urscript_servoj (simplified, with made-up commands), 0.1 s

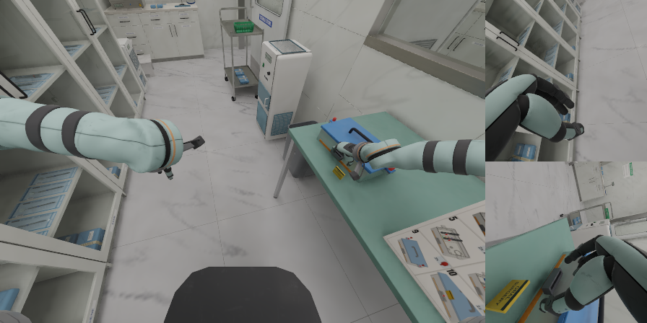R joints 89 82 -114 104 30 -32 70, 550 -388 94, 25 -35 -90, 89 45 7, 41, tips 13 2 105, 13 76 106, 5 37 62. L joints 95 65 -79 139 129 -142 -163, 386 205 227, 0 0 -100, -64 -76 0, 24, tips 12 -21 105, 18 -57 105, 4 -57 105. Torso joints 242. Base. Head 0 44. Camera 141 -1 581, 62 0 -78, 0 -100 0
right: servoj([1.5580, 1.4296, -1.9857, 1.8219, 0.5251, -0.5670, 1.2185])
right: rq_move(124)
right: set_thumb([0.013, 0.002, 0.105])
right: set_index([0.013, 0.076, 0.106])
right: set_middle([0.005, 0.037, 0.062])
left: servoj([1.6551, 1.1394, -1.3738, 2.4272, 2.2446, -2.4809, -2.8496])
left: rq_move(181)
left: set_thumb([0.012, -0.021, 0.105])
left: set_index([0.018, -0.057, 0.105])
left: set_middle([0.004, -0.057, 0.105])
set_torso([0.242])
set_base([0.000, 0.000, 0.0000])
set_head([0.0014, 0.7688])

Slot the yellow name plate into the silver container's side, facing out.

right: servoj([1.5676, 1.4359, -2.0096, 1.8696, 0.6176, -0.7062, 1.2619])
right: rq_move(123)
left: rq_move(182)
set_base([0.000, 0.000, 0.0002])
